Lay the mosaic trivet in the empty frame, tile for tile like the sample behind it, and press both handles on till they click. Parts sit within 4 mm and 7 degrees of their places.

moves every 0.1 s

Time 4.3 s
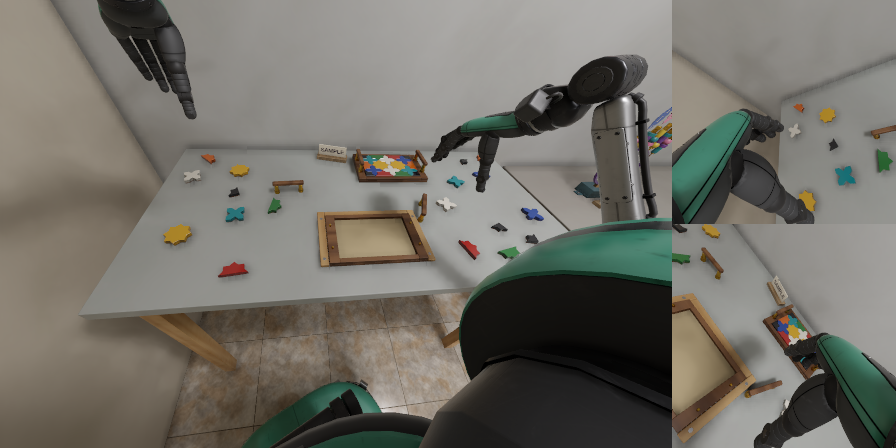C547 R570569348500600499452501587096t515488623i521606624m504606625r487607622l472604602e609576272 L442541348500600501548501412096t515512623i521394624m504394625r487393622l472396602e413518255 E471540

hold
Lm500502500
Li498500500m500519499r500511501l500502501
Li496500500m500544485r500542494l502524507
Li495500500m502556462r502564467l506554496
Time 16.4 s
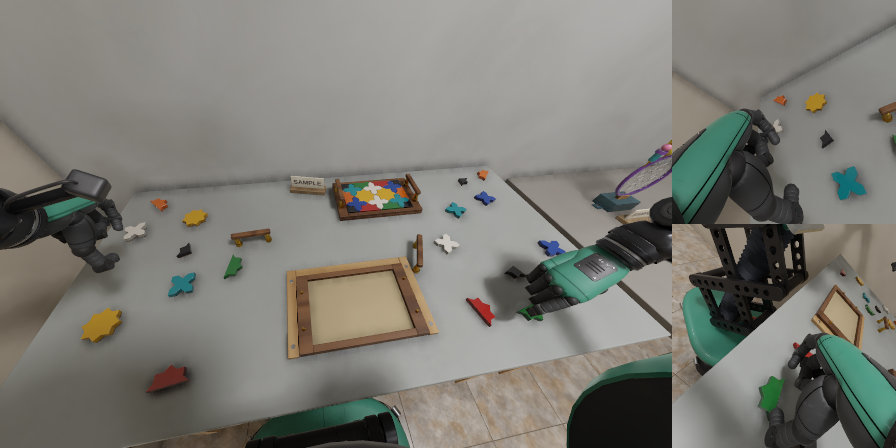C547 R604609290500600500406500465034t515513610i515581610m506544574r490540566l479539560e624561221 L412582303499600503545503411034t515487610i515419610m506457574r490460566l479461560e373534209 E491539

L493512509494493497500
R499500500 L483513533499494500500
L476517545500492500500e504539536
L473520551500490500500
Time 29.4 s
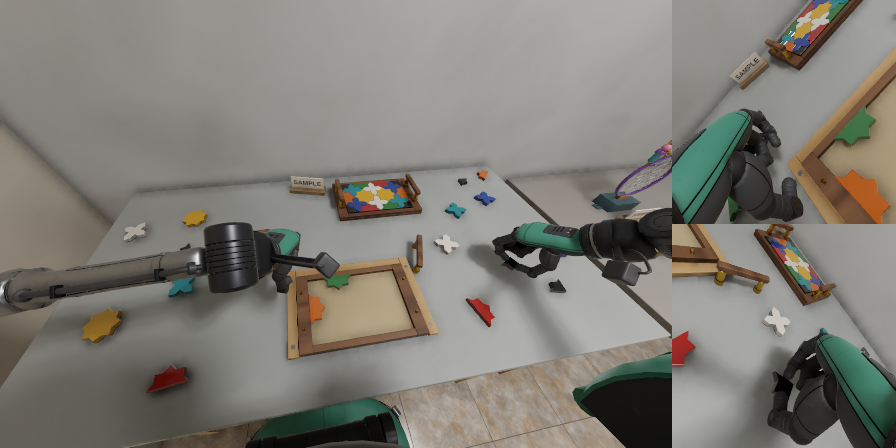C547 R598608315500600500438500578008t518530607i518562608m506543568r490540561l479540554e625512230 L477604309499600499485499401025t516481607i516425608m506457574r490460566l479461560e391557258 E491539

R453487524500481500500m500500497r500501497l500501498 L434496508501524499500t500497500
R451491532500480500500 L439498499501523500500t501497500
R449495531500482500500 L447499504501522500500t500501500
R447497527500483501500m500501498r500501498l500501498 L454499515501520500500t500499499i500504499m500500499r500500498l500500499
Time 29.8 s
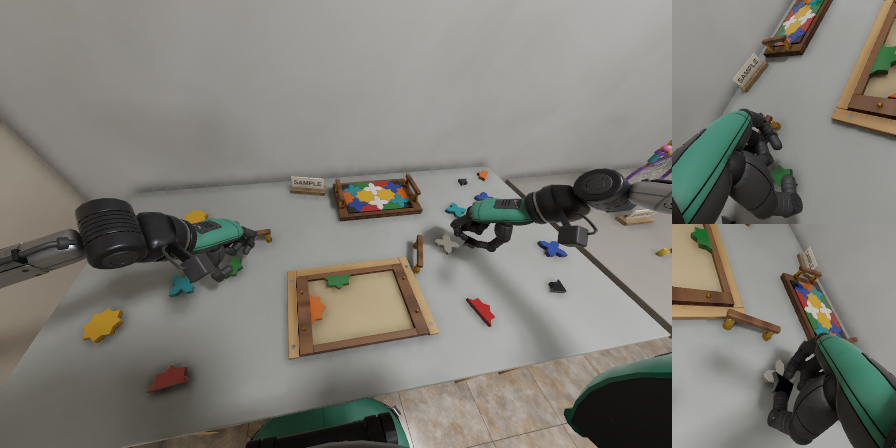C547 R577604327501600499418501558008t518530607i518562608m506543565r490541558l478541552e627523244 L450604311499600500452500413020t517478606i517429608m506457574r490460566l479461560e376547233 E491539

R440499521500484501500 L454501521500520500500t500499500i500501500m500499500r500501500l501500500
R427499511501483500500e482590537 L449503523500522500500t500497499i500503499m500500499r500500499l500500499
R414499496501481500500e470574540 L446506524501523500500t501499500i500498500m500500501r500500501l500500501
R407498477501479500500m500501499r500502499 L447510524501523500500
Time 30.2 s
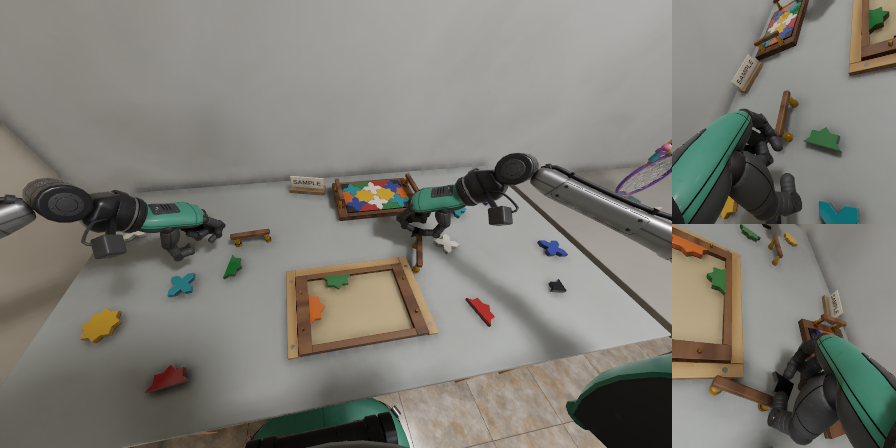C547 R546604331500600499406500534008t518530607i518562608m506544563r490542556l478542551e620559260 L428605321500600500427500432017t517476606i517431607m506457574r490460565l479461559e375545230 E491539

R410500462501479500500 L455514520500520500500t500501501
R419504452501480500500 L467517514500515500500
R429506451500480501500 L480514509501509501500l501500500e504503512
R438509457500481501500 L492507503501504501500
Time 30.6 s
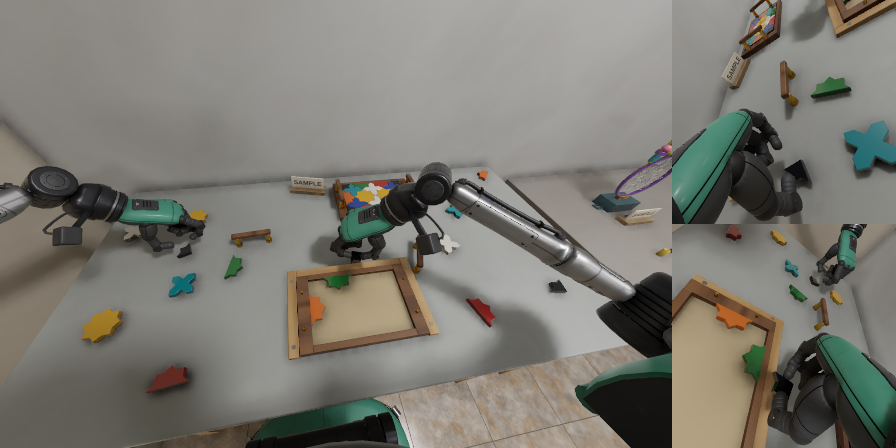C547 R510606313501600500400501504009t518530607i518562608m506545562r490543555l478542550e604574273 L414612327501600500413500451019t517477607i517429607m506457575r490460566l479461560e378549237 E491539

R448511469500484501500
R461512483500488501500
R476511493500492500500 L500500500
R490505498
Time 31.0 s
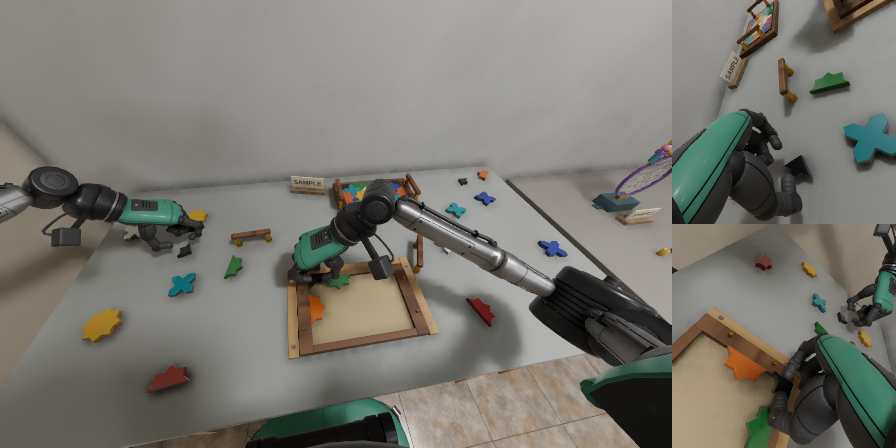C547 R493610304501600500401501485009t518530607i518562608m506545562r490543555l478542550e590581279 L413612328500600500412500452019t517477607i517429607m506457575r490460566l479461560e378548238 E491539

hold
R501500500500500501500
hold
hold
